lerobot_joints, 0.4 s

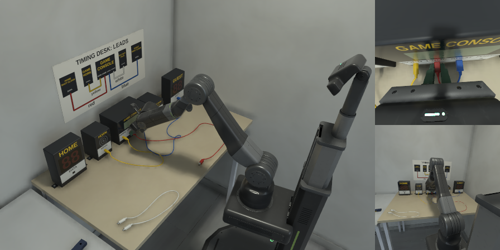R joints 3 53 72 -13 22 19, 765 -117 47, 54 -11 -83, -20 -98 0, 14. Torso joints 370. Base. Camera 10 1055 1131, 28 -75 -60, -92 -38 4
{"j1.pos": 2.8, "j2.pos": 52.7, "j3.pos": 72.5, "j4.pos": -12.9, "j5.pos": 21.9, "j6.pos": 19.1, "grip.pos": 13, "t1.pos": 369.8, "forward.pos": 0.0, "left.pos": 0.0, "turn_left.pos": 0.0}

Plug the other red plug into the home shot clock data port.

{"j1.pos": 2.9, "j2.pos": 52.6, "j3.pos": 72.6, "j4.pos": -12.9, "j5.pos": 21.9, "j6.pos": 19.1, "grip.pos": 24, "t1.pos": 369.9, "forward.pos": -0.1, "left.pos": 0.0, "turn_left.pos": 0.0}
